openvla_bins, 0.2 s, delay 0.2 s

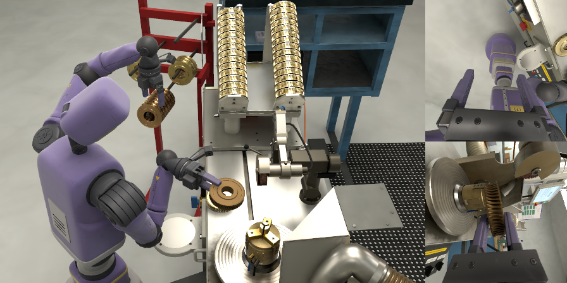R 11 124 1171, 81 39 -43, 1 -75 -66, 24. L -188 -139 1348, 1 76 65, 72 45 -53, 68. Camera 1027, -1 -76 -65

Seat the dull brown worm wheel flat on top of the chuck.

142 138 106 129 133 133 0 128 128 128 128 128 128 255
